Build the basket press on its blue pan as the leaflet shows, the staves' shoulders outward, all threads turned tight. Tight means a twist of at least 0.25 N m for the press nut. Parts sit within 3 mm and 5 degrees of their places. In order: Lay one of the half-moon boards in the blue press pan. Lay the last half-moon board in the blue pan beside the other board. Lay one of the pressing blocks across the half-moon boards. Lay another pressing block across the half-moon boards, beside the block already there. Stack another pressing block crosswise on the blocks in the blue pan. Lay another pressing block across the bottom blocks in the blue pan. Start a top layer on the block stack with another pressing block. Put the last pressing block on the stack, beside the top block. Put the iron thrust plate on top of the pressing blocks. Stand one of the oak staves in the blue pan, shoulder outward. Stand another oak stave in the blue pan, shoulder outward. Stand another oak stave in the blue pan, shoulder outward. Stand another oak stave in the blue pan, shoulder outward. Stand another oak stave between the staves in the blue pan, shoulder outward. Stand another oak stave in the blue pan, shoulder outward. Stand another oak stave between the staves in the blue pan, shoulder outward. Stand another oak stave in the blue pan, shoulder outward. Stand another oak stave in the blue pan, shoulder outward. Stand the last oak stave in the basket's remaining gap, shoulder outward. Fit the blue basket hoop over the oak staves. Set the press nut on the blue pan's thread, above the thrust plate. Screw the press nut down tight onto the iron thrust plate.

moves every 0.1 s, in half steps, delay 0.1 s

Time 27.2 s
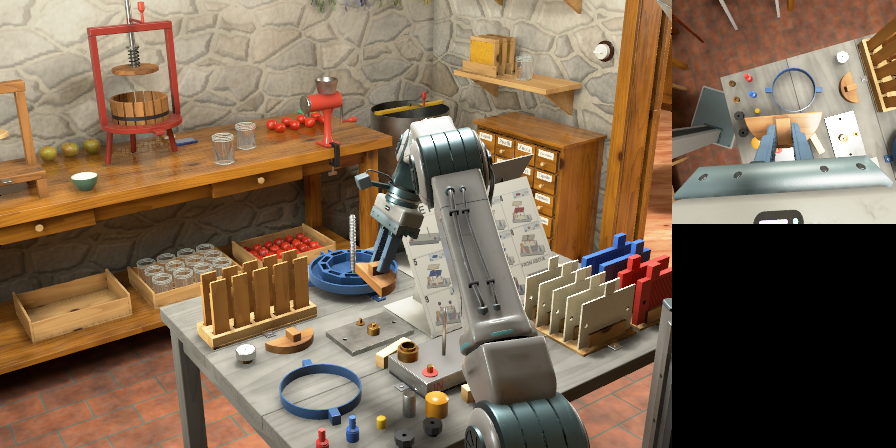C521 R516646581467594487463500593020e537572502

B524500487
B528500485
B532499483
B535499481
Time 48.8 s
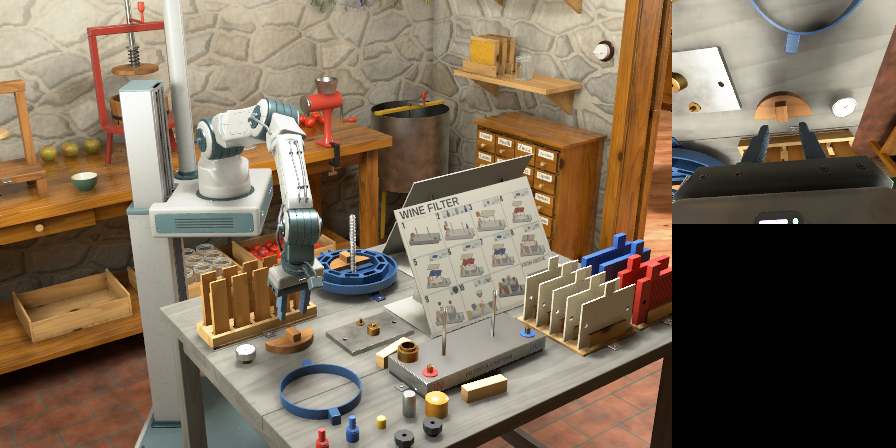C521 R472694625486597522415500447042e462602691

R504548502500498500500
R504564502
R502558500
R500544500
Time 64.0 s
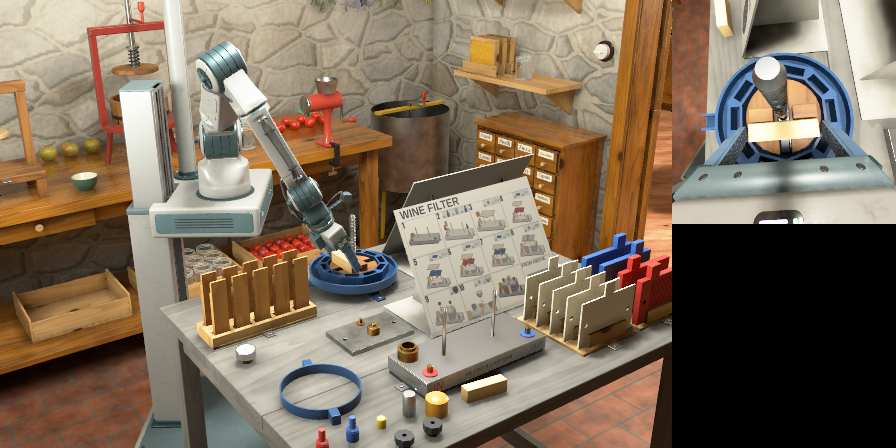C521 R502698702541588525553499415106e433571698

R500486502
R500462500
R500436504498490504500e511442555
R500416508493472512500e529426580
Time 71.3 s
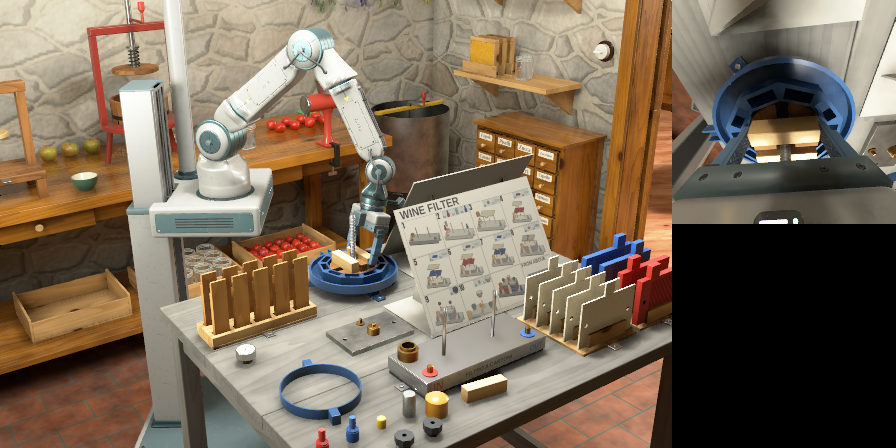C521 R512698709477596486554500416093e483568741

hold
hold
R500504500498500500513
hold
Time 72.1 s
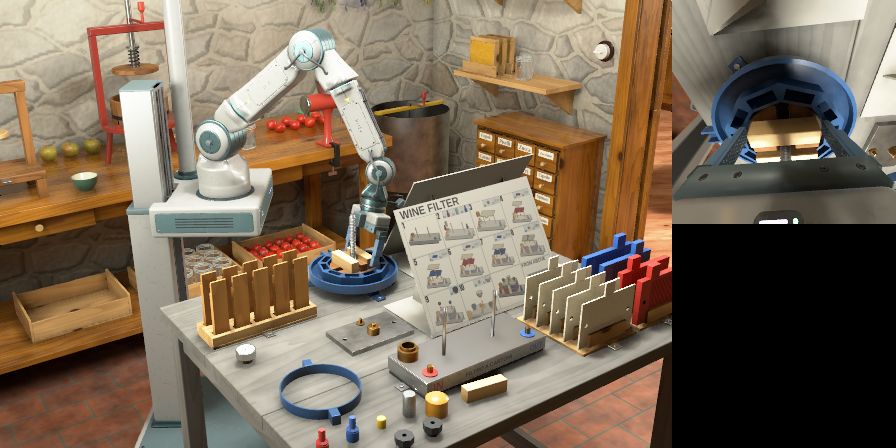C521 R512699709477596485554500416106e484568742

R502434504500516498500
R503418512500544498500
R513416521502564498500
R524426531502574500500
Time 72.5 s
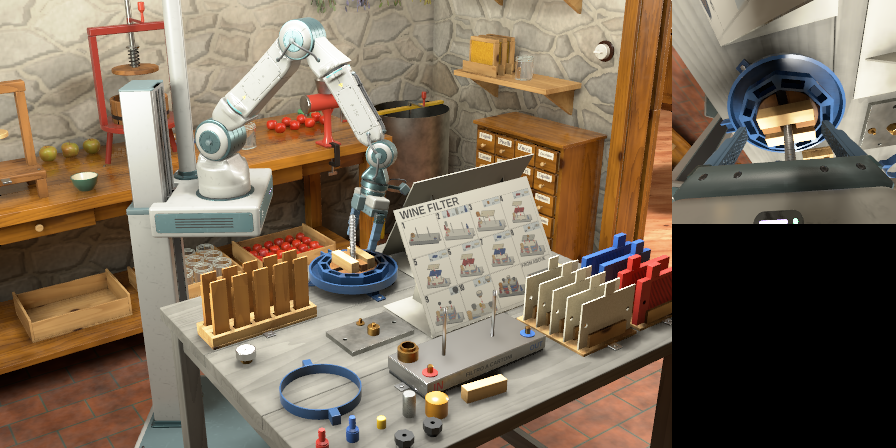C521 R513686711476596490537499407106e478562744

R533442544500576500460
R541456555500578500460
R548470561500578498460
R556482565500576498478
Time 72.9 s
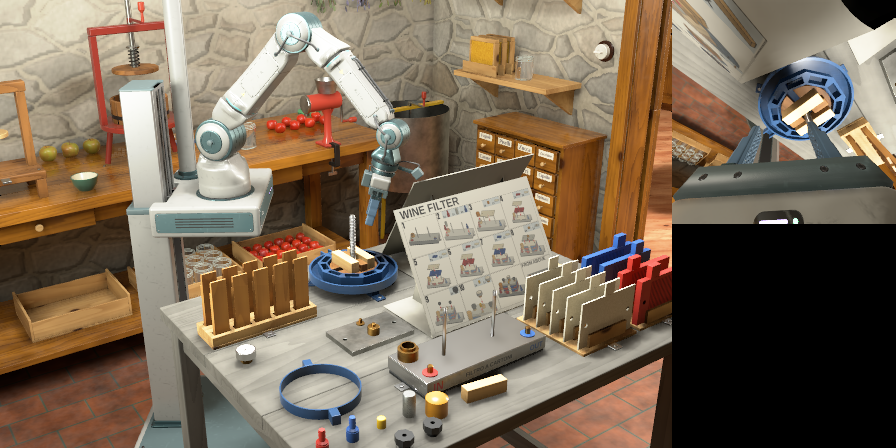C521 R520674720474597503485500401065e476559748

R562494572500576498500
R566502578500576498500
R569508582500578498500
R573516584500578498500
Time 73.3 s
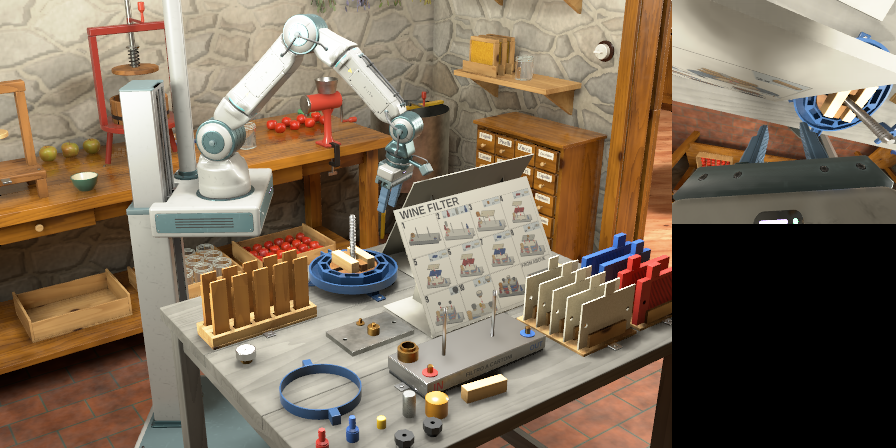C521 R532673734481597515437500422044e480560753

R579522587498576498500
R579526587498574498500
R579528587498574500500
R579530585498574500500
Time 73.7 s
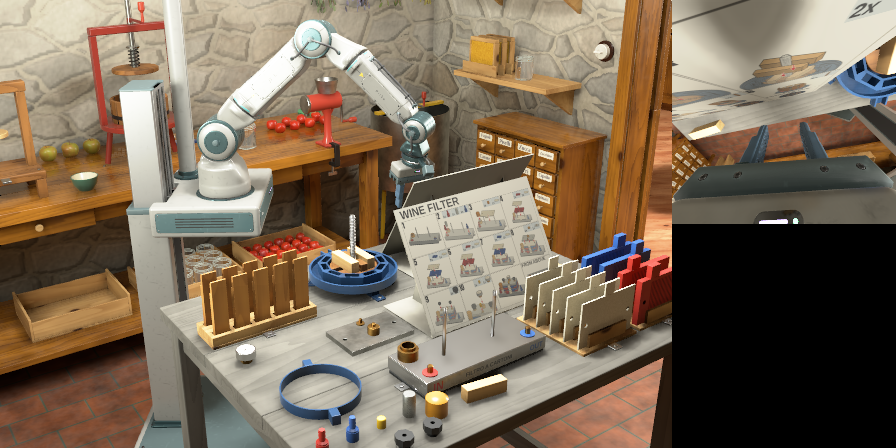C521 R547678752491597522407500464044e486565761

R579532587498572498500
R579532585498574498500
R577534583498574498500
R579536581498576498500
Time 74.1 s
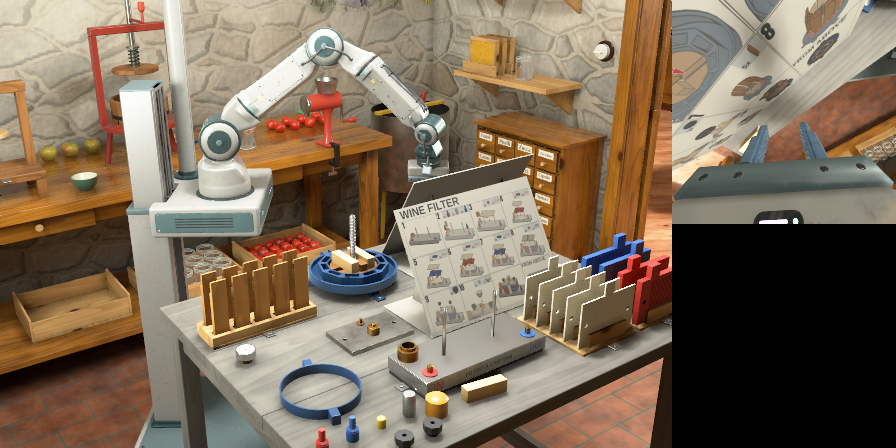C521 R563684769503598522401499515044e492572772

R577540581498576500500
R574542578498578500500
R562544566498572500500
R547544549498560498500
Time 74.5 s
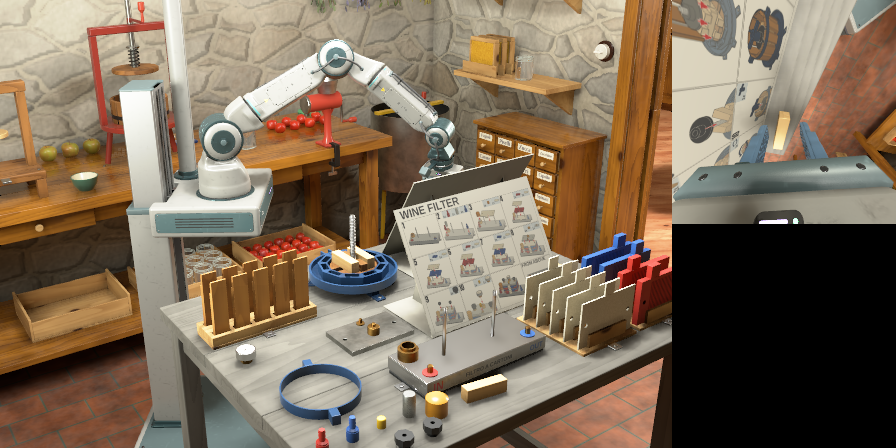C521 R578692785512598517422499562044e498583787

R530534528500540498500
R513518511500520498500
R504502500
hold
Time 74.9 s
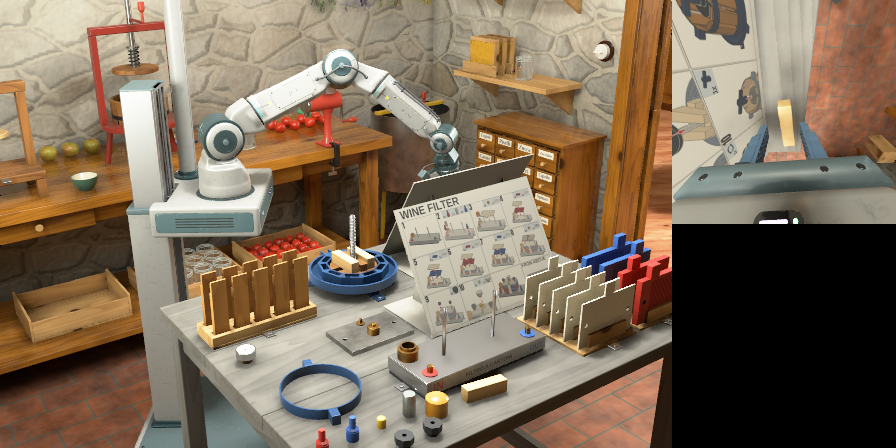C521 R583698790516598513439500579044e501591795

hold
R496524502500496500500
R494546504500494500500
R494560502
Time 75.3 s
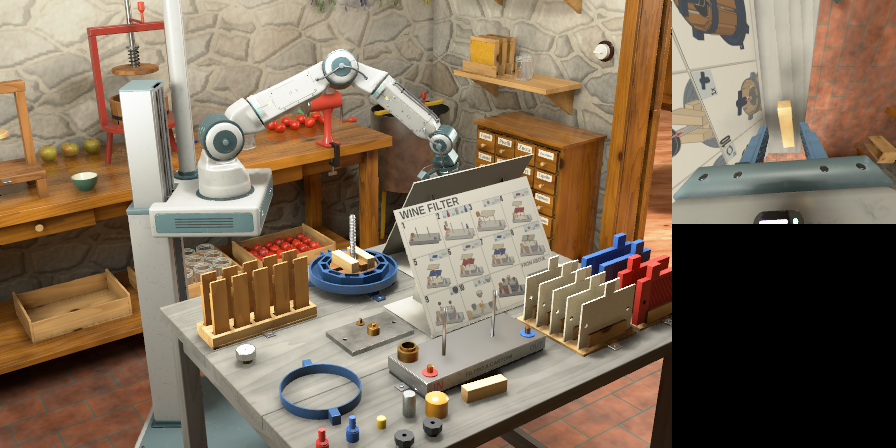C521 R582700791516598513438500578044e501591795

R500552502500498500500
R500542500
R500528500
R500514500
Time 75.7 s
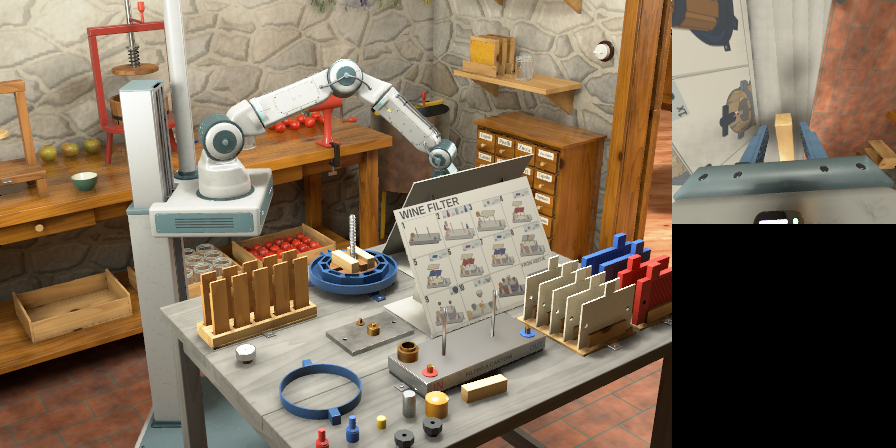C521 R582710791516598513437500578044e504598794

hold
hold
R498500500500500500460
R498500500500500500460
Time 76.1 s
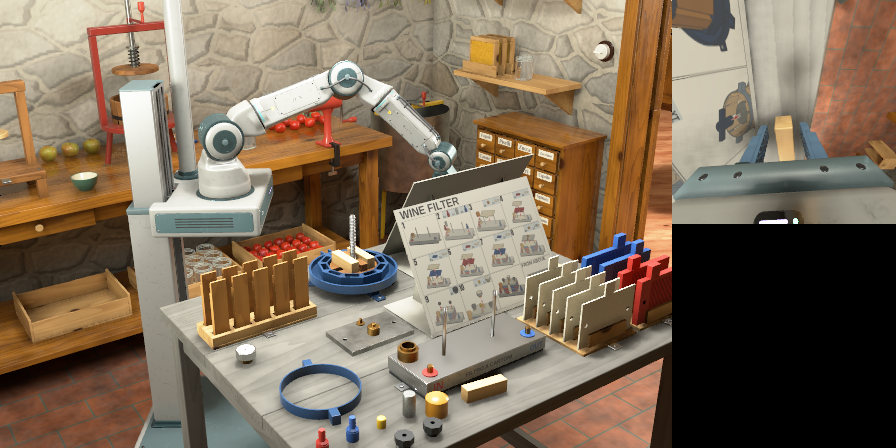C521 R582711791516598513437500578044e504599794

R500500500500500500460
R500500500500500500490
R500494498500500500490
R492472492500500500490
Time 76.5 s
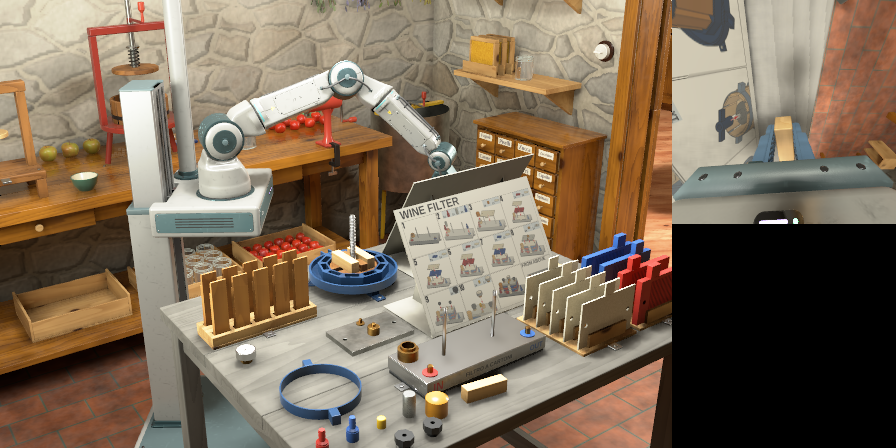C521 R582711791516598513437500578023e504599794

R483444483
R460430464500502500500
R441430444
R428440430500502500500
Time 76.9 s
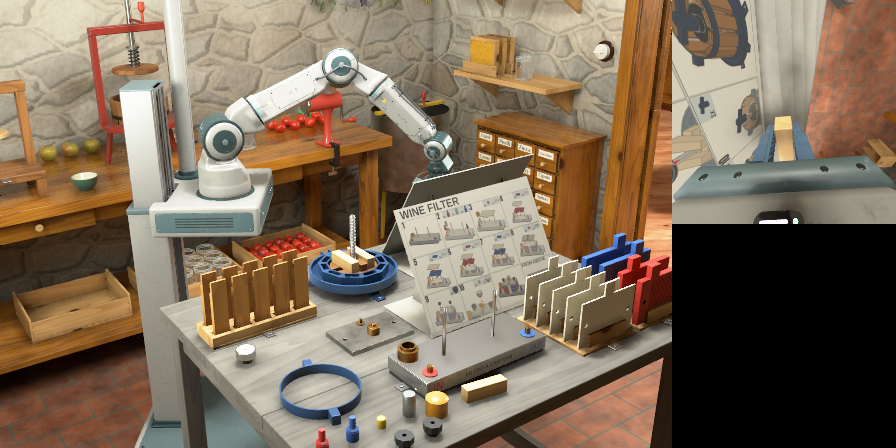C521 R577701786516598513437500578023e501590793

R424446427500502500500
R420450427500504502500
R420450427500504502500
R422450425
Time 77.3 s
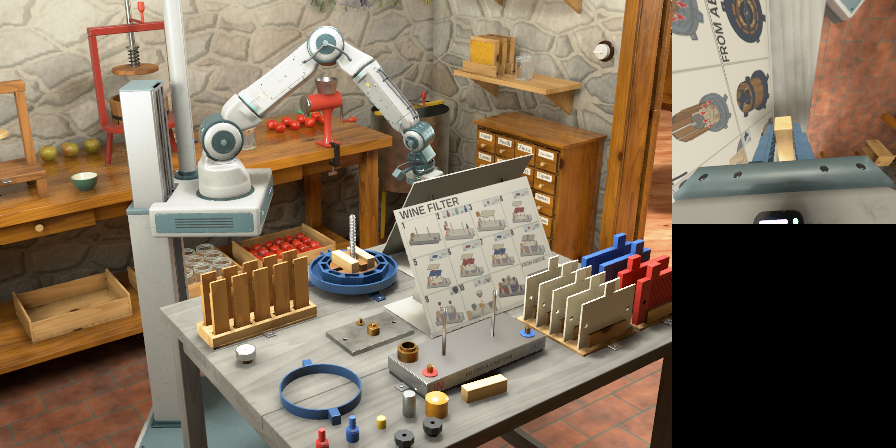C521 R562690772517598513439500579023e492573785

R422450423500502500500
R422450425500504502500
R422450425
R422450427500502502500
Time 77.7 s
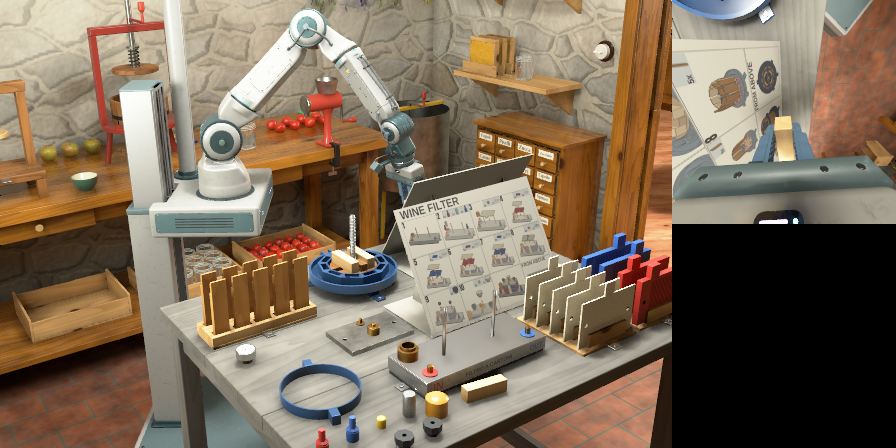C521 R545678755517598512441500581023e479558776

R422450425500502500500
R422450425500504500500
R422452427
R424452427500504502500
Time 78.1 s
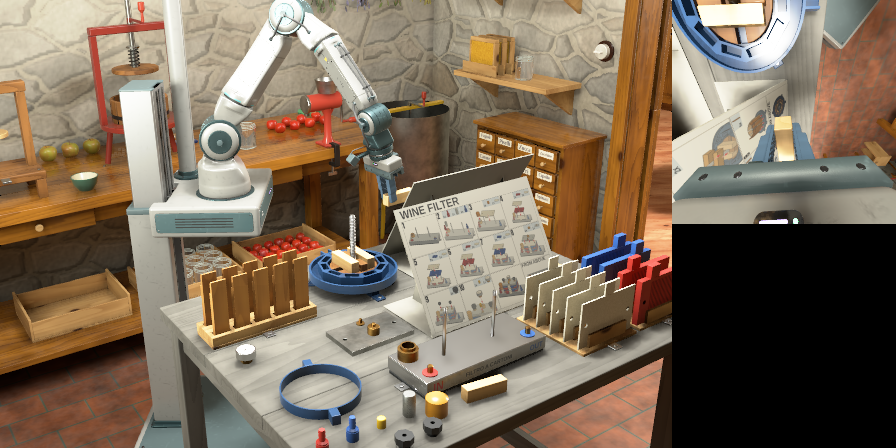C521 R531670742518598512442501582023e470551770

R424450425
R424450425500504500500
R422450427
R422452427500504500500
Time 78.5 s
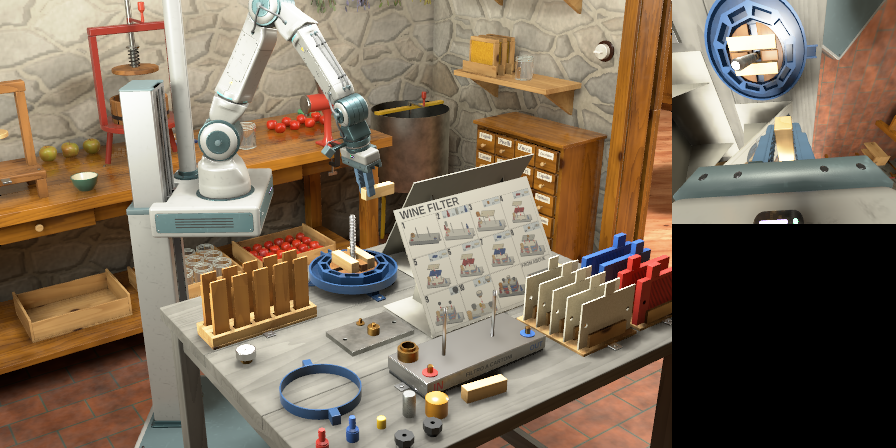C521 R516660727518598511444501583023e458545765

R422460425
R426490428
R434526436500502502500
R455568455
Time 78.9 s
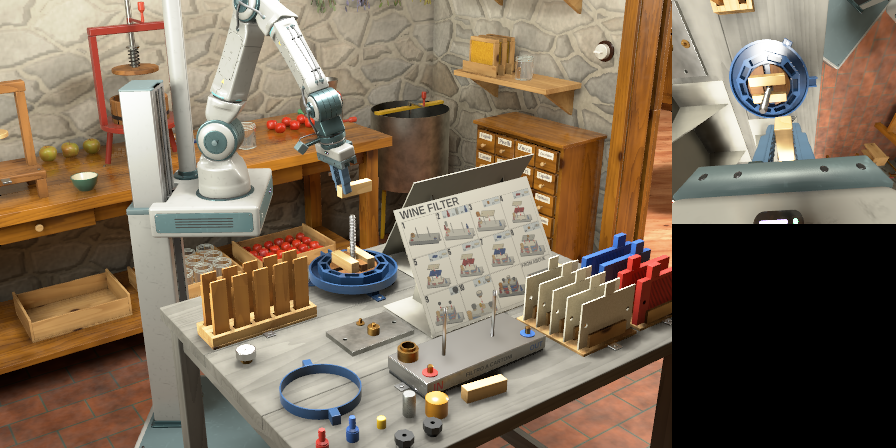C521 R501654712518598511445500584023e448541761

R477598479500502500500
R494614494
R500614498
R500598500
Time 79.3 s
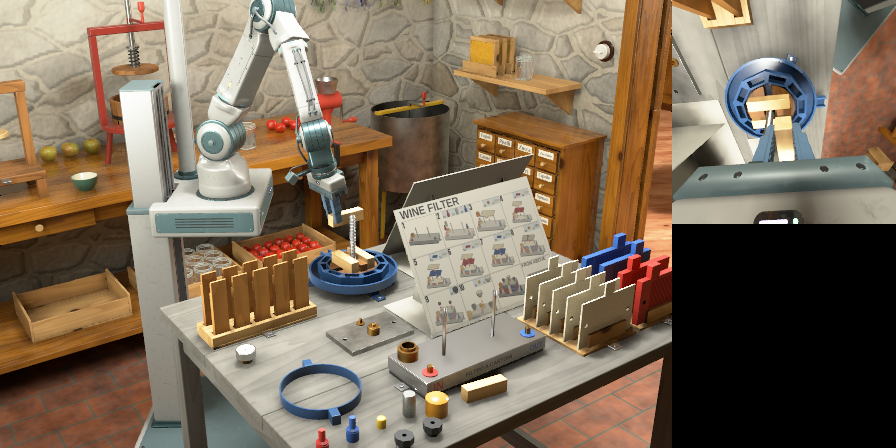C521 R496674708517598511446500584023e459547753

R500576500
R500542500
hold
R500500502
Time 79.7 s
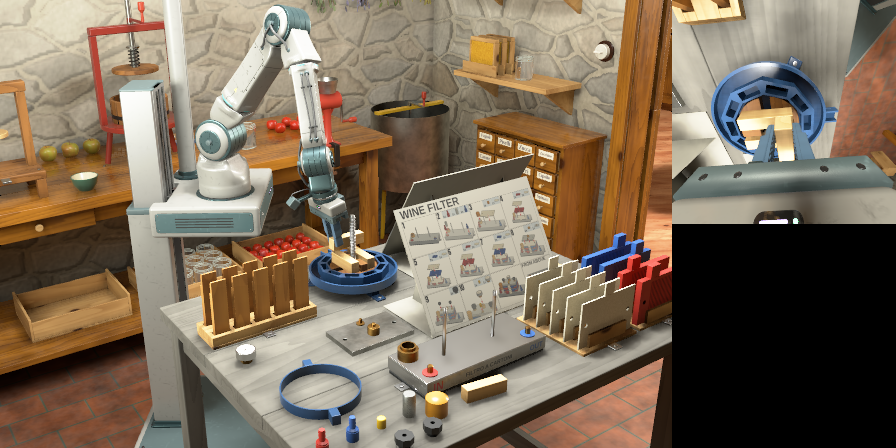C521 R496687708518598511446500584023e468554744

hold
hold
R502506492
R503514486
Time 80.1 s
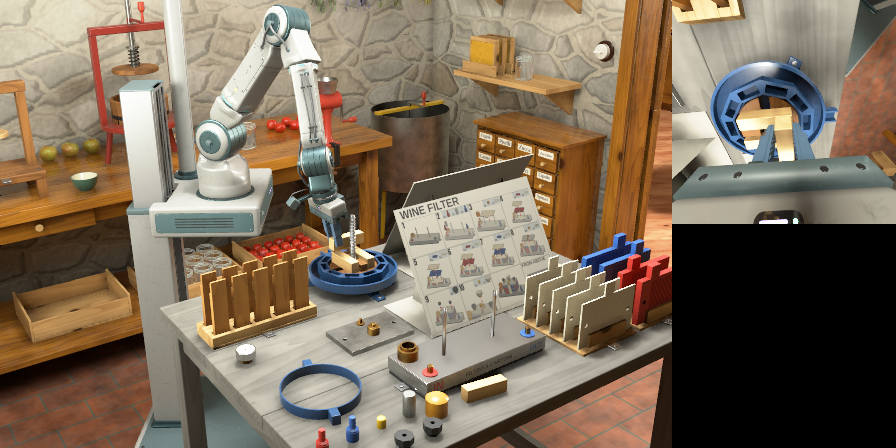C521 R496687708518598511446500584023e468554744

R503518488500500502500
R502516494
R500510500
hold
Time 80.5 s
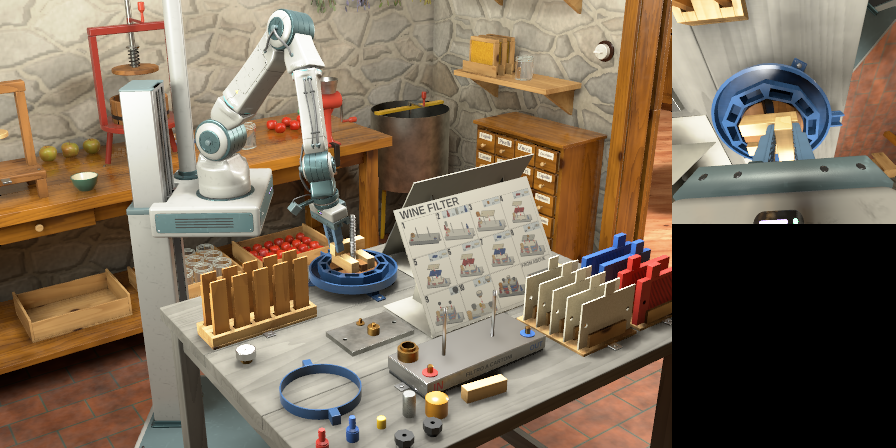C521 R497690706517598511446500584023e471557742

R500504500
hold
hold
R500504500500500500510
R500504500500500500508
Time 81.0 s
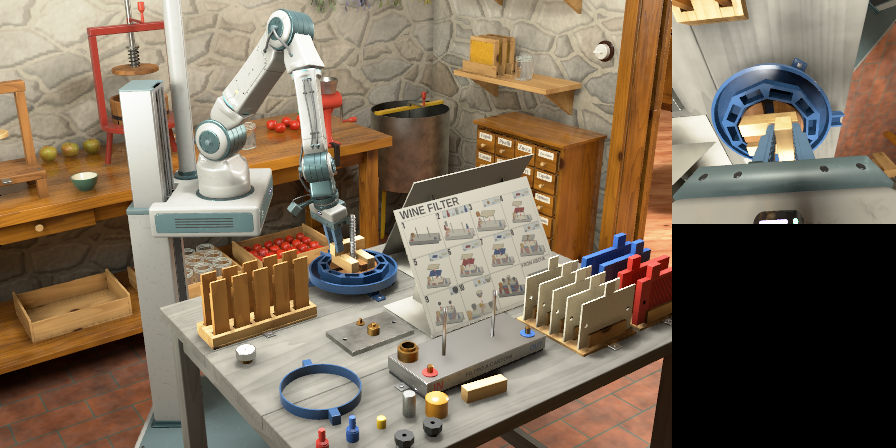C521 R497690706517598511446500584028e471557742

hold
hold
R500486500
R500462500
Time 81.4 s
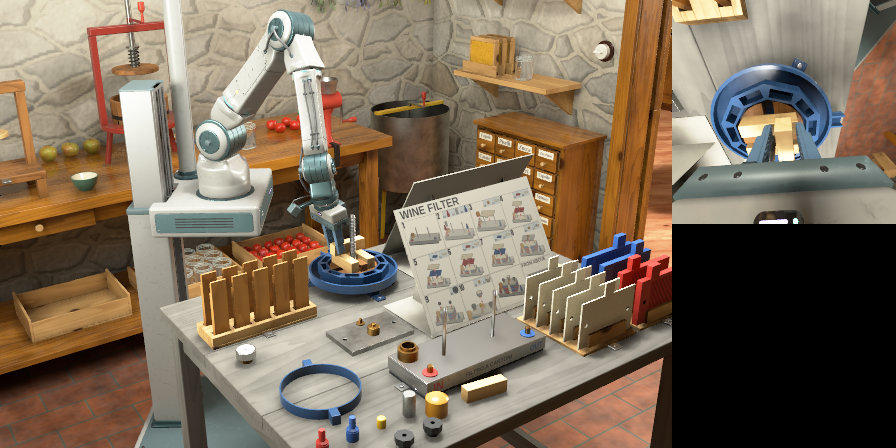C521 R497690706517598511446500584033e470557742

R500436502500490500500
R498416504500468498500
R498402502502450498500
R496394502502442498500
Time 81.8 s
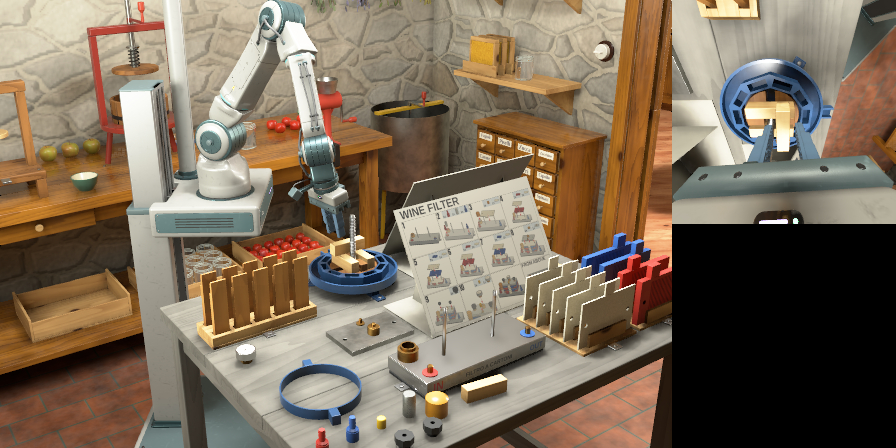C521 R497675706516598514432501573031e462549748

R500390502502438500500
R506392506502436500500
R517394511504434500540
R529400516504432500540
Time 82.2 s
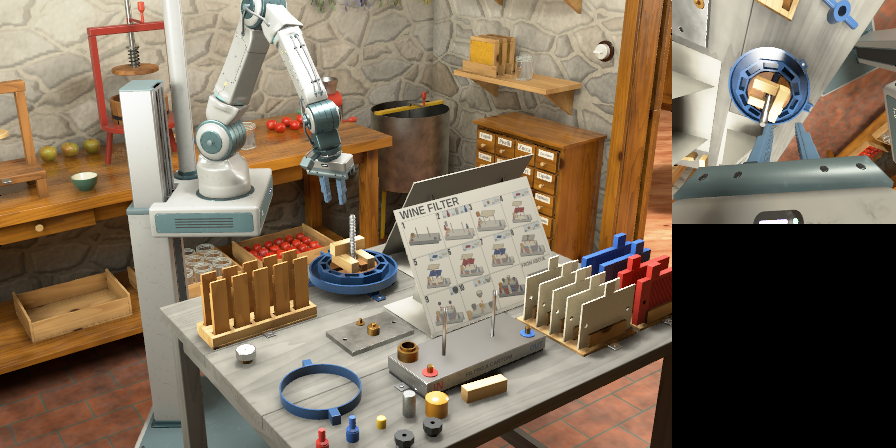C521 R497656707510597520410500543031e454544753

R545406521504432500540
R560416528504434500540
R566432528504442500500
R561450526504452500500
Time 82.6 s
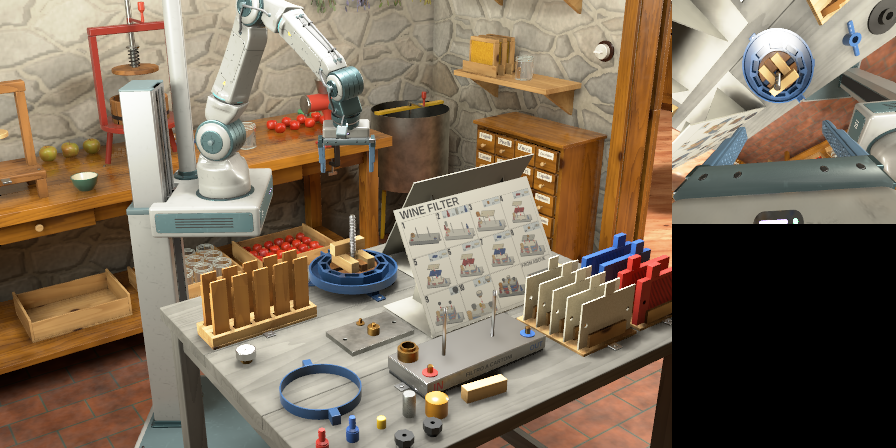C521 R507637712500597524400500498109e451543755

R541470518502468500500
R519486509502484500500
hold
R502500500
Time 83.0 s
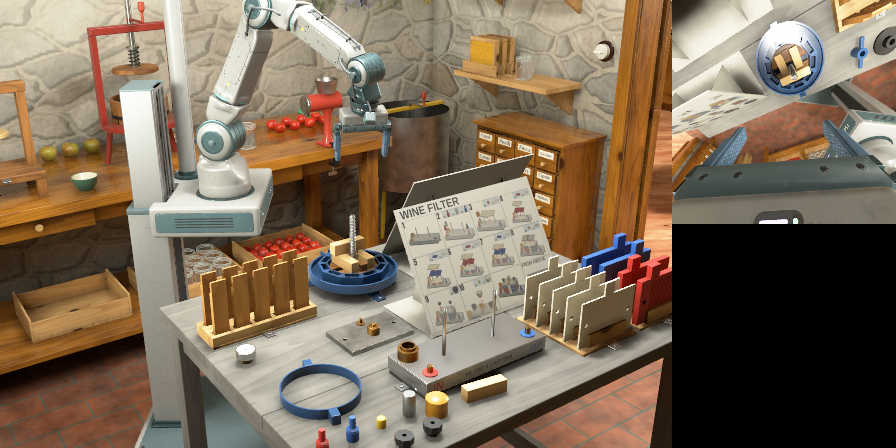C521 R513632715494597525402500479109e455544755

hold
hold
hold
B503500504
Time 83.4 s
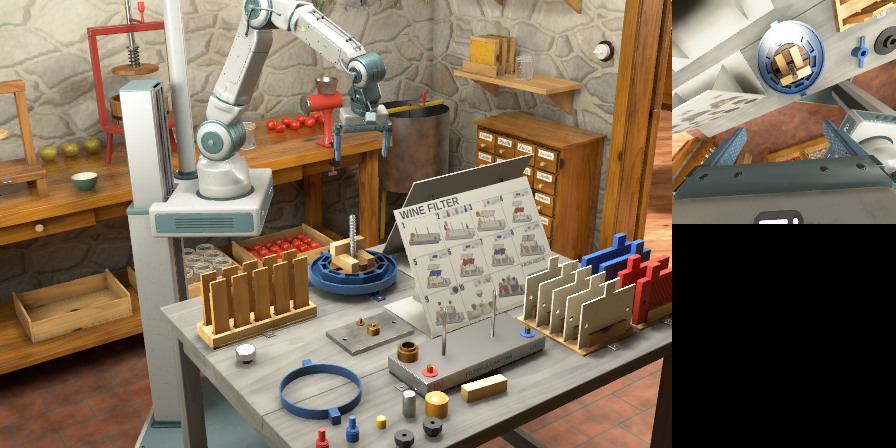C521 R514632715494597525402500479109e455544755

B513500516
B528501533
R506502502 B543502551
B555503564
